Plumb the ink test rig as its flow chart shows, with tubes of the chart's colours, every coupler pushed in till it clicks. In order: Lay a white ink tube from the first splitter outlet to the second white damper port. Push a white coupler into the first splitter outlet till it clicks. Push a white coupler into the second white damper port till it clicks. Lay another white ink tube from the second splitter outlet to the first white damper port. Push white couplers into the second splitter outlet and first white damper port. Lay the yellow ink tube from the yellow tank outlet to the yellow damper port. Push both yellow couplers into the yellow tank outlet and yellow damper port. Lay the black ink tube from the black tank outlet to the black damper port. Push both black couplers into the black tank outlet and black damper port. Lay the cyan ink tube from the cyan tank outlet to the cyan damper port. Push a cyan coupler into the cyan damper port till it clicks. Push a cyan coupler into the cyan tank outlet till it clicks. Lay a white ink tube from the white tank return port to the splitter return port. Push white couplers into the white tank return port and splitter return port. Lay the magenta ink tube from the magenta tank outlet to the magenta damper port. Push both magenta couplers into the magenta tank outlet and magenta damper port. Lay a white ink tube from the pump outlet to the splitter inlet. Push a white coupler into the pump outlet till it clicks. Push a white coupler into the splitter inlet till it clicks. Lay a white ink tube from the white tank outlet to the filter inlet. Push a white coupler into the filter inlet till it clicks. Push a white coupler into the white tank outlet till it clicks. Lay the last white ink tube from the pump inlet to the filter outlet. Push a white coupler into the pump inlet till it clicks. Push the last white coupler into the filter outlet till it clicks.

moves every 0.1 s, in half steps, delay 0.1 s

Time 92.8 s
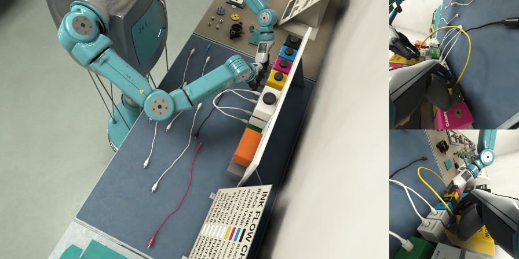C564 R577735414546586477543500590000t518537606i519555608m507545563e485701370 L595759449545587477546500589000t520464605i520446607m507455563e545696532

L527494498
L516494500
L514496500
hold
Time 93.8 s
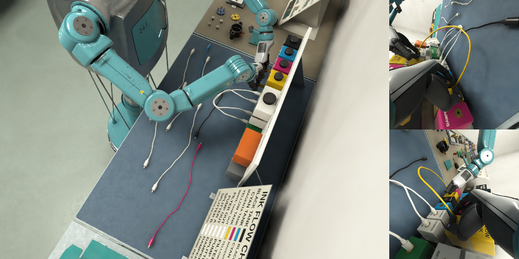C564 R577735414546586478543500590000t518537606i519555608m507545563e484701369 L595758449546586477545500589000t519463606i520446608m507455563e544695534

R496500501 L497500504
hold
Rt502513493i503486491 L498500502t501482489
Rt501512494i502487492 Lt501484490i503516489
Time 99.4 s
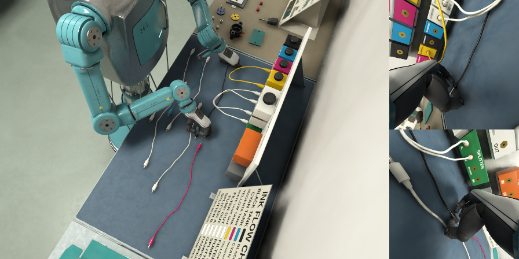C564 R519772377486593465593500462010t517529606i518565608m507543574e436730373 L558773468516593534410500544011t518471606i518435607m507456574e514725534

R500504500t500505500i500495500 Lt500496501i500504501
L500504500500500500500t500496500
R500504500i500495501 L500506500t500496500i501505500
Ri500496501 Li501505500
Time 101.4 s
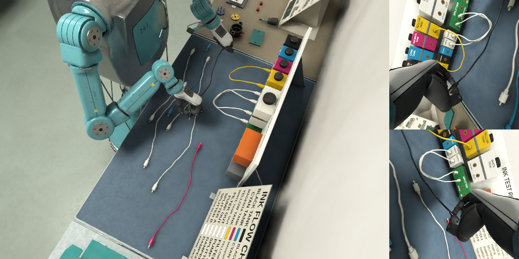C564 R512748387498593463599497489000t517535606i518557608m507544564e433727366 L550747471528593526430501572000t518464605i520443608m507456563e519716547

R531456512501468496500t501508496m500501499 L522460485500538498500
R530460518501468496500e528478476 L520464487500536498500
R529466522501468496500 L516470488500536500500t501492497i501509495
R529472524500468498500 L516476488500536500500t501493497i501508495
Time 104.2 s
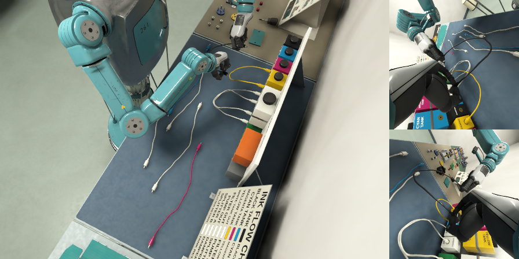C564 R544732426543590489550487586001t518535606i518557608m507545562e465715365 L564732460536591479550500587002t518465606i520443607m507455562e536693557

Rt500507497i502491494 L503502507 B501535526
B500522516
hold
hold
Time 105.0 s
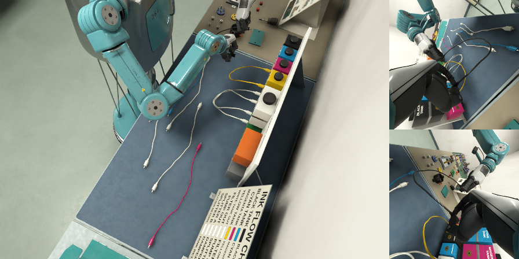C564 R553732447544590492544487589001t517535606i518557608m507545562e478715379 L570732482538591481544501590002t518465606i520443607m507455562e535693575

hold
hold
hold
R518516501 L512498484
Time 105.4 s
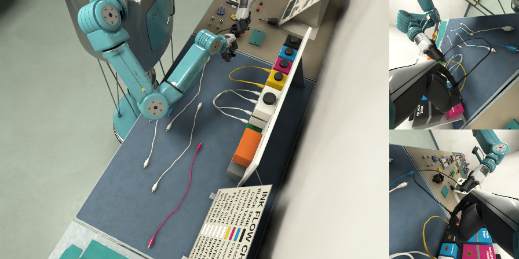C564 R553732447544590492543487589001t517535606i518557608m507545562e478715379 L570732482538591481544501590002t518465606i520443607m507455562e535693575

R538534499 L525494465
R557550500 L538494449
R567558499 L545492442
R568560502t501509496i502489493 L547496440t502492496i501509494
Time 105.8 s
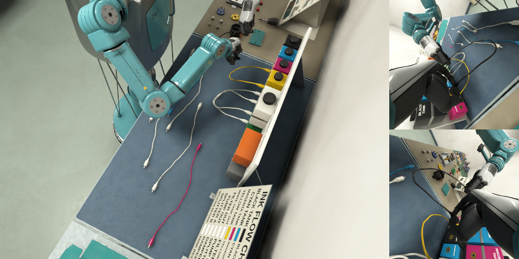C564 R560738447543590492544487589001t517535606i518557608m507545562e480716382 L575731476537591481544501590002t518465606i520443607m507455562e539695568

R569560500t502511495i503487492 L549500442t502490495i501511493
R568560493500500500500t502513493i503486490 L549512450t502488494i502512492
R564556489t502515492i504484489 L550522461t501486493i503513491
R559548482t502517491i504483488 L547528470t501484492i503515490
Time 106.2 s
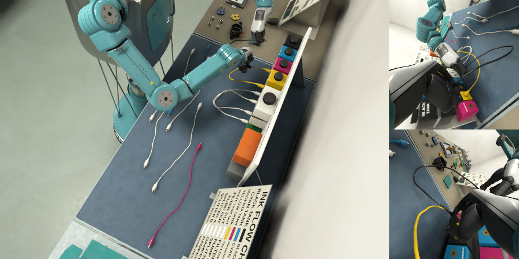C564 R574751446543590492544487589001t517535606i519556608m507545562e486715388 L585731464537591481544501590001t519465606i519443607m507455562e545696554

R553538479t502518491i504482487 L542526478t502483491i504516488
R546524478 L537516481
R537512483 L530508486t501485492i503515489
R520504489t503516492i504483488 L517502492t501489495i503512492
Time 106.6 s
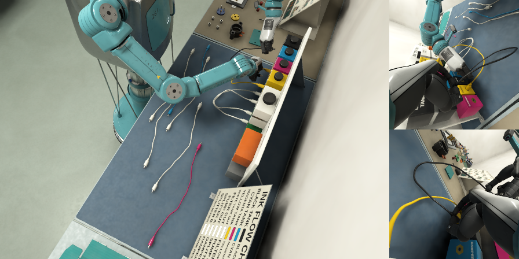C564 R586759442543590492543487589000t517535606i519556608m507545562e493712394 L594737458537591481544501590001t519465606i519443607m507455562e548697544

R507500497t502511495i503487491 Lt500493498i502508495m500500499
Rt501507497i502490493m500501499 Lt500494498
R500500500i502491494
Rt501507497m500500501 Lm500500501
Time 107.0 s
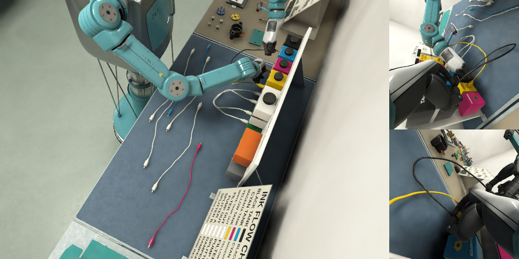C564 R589760441543590492543487589001t517535606i518556608m507545562e494710395 L596737457538591481544501590001t519465606i519443607m507455562e548697542

Rm500499501
hold
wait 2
R502500498 L503502496502500502500
R507500497 L505502495
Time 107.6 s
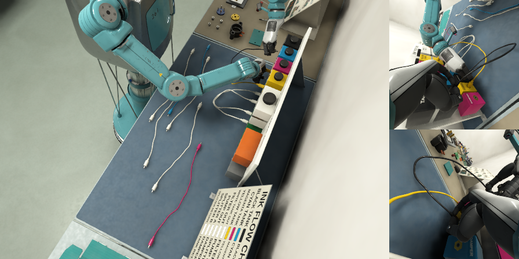C564 R589760441543590492543487589001t517534606i519556608m507545562e494710395 L596737457538591481544500590001t519465606i520443607m507455562e548697542

R507498497 L507500495502500502500
R506498499 L507500497
R507500497 L507500497
R507500495 L507500497
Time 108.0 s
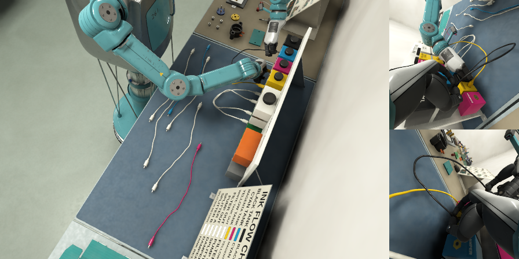C564 R590760440543590492543487589001t517534606i519556608m507545562e495710395 L598737457536592482544500590001t519465606i520443607m507455562e549696540

hold
Rt501509496i502490493
Rt501511495i502488492 Lt500491496i501510494
Rt502513494i503487491 Lt501489494i502512492
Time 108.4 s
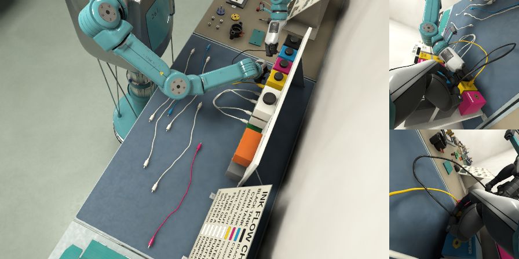C564 R590760440543590492543487589001t517534606i519556608m507545562e496709396 L598737456536592482544500590001t519465606i520443607m507455562e549696539

R502500498t502514493i503485490 Lt501487493i502513491
Rt502516491i501484488 Lt501485493i503515490
Rt503518490i504483486 Lt501484492i504516489
Lt502483491i504517487
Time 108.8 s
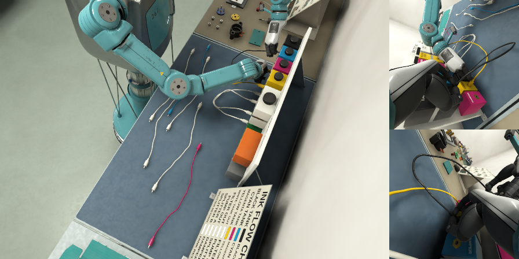C564 R590760440543590492543487589001t517535606i519556608m507545562e496709396 L598737456536592482544500590001t519465606i519443607m507455562e549696539

Rt502518491 Lt502482491i504519487
Ri504482487
hold
hold
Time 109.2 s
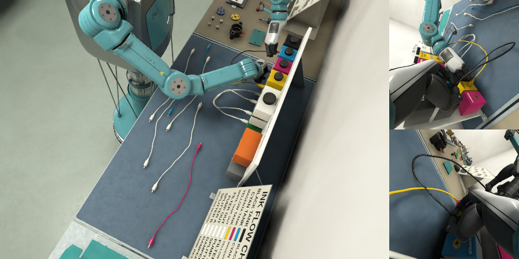C564 R590760440543590492543487589001t518535606i519556608m507545562e496709396 L598737456536592482544500590000t519464606i518443608m507455562e549696539

hold
hold
hold
hold
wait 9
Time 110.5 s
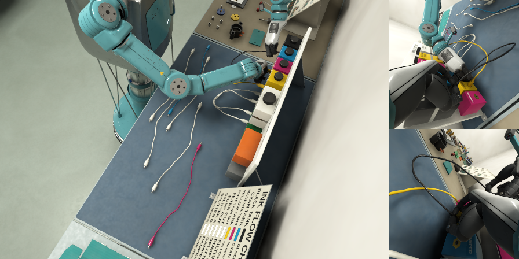C564 R590760440543590492543487589000t518535606i519556608m507545562e496709396 L598737456536592482544500590000t519464606i518443608m507455562e549696539

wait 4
L504498501t501483490i505519485
R507496495 L508494499
R512492490 L514490498
R516488484 L519486497
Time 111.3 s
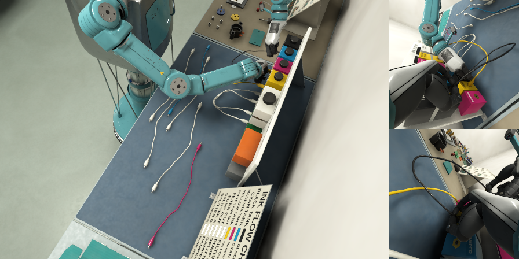C564 R591760440543590492543487589000t518535606i519556608m507545562e496709396 L598737456536592483544500590000t518464606i518443608m507455562e549696539

R519488482 L521486495
R519490482 L519488495
R514494486
R507494491t501518489i503482487 L512490500t501482489i504518488
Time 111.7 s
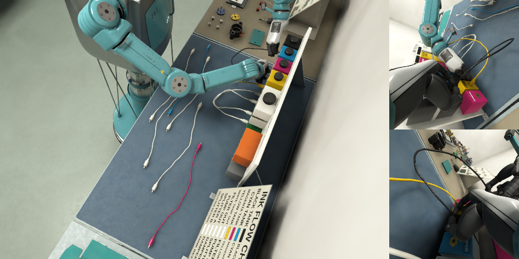C564 R591759439542590492543487589000t519535606i519557608m507545562e497708396 L599736456535592483544500590000t519464606i518443608m507455562e550695537

R503494496 L506490503
R503494496
L506492501
hold
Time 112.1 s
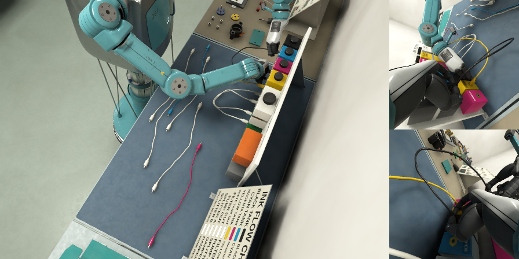C564 R591759439543590492543487589001t519535606i519557608m507545562e497708396 L599736456536592483544500590000t519464606i519443608m507455562e550695538

hold
hold
R504498499t500510495i501490494 L504496499t500490495i502510494
R502500498t501500500i500499500 L502500498498498498500t501500500i500501500
R496500501497500493500t500499500i500501500 L496502501495498493500t500501500i500499500
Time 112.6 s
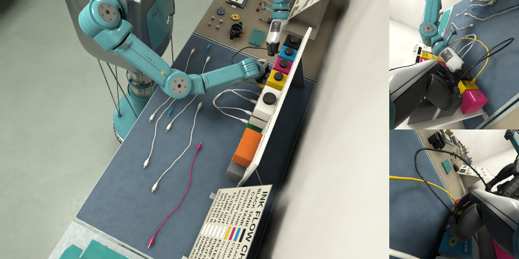C564 R591759440543590492543487589001t519535606i519557608m507545562e497708396 L599736456536592483544500590001t519464606i519443608m507455562e550695538

R489502505495502489500t500498500i501502500 L489502507494500487500t500502500i499498500
R485504508495502489500t500498500i500502499 L484504510494500485500t500502500i500498499
R482502510495500489500t500497501i500502500 L480502509494500485500t500503501i500498499
R489500507497500492500t500496500i500503500 L487500506t500503500i500497499
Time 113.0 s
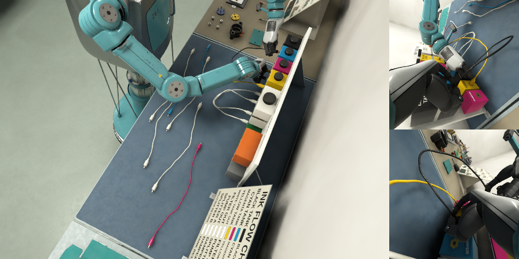C564 R589759440549587489543487589005t519532606i519559608m507545562e494711394 L597736457544587479543500590005t519467607i518440608m507455562e548697543

Rt499499500i499504500m500499505 Lt499501500i499496500m500501504
Rm500499506 Lt499500499i499498500m500501506
Rt499501500m500500506 Lm500500506
Rm500500506 Lt499500500m499500506
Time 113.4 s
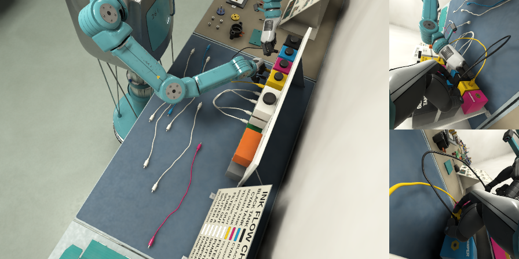C564 R589759441551585488543487589008t519531606i518563608m507544567e492713394 L596736458546586478543499590007t518469606i518437608m507456567e546698546

Rt499500500m500500505 Lm499500505
R500500500m500499504 Lm500501505
Lm500500502
Rt500503500i500497500m500500502 Lt500497500i500503500m500500502
Rt500505500i500494500 Lt500495500i501505500
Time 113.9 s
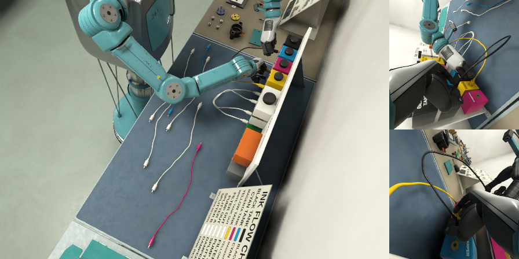C564 R589759441551585488543487589008t518531606i518564608m507543573e492713394 L596736458546586478543499590007t518469607i518437608m506456573e546698546

Li501505500
Ri500494500 Li501505500
Ri501494500 Li500505500
Rt500498500i501494499 Lt500499500i500505500
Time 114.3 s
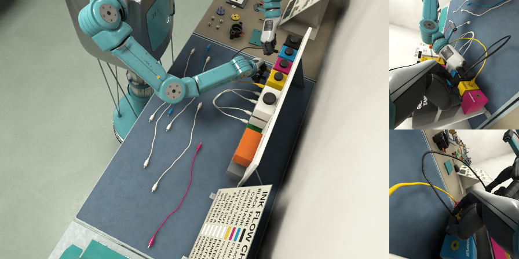C564 R589759441551585488543487589000t518535607i518558608m507544575e492713394 L596736458546586478543499590000t518464607i519442608m506456574e546698546

Rt500500499i500497498m500500499 Lt500503499i500501499
Rt501508495i501493494m500500497 Lt500496496i501505496m500500498
Rt502515491i503489491 Lt501489493i502510492m500500497
Rt502515491i503488491m500500497 Lt502485491i503513491m500500497
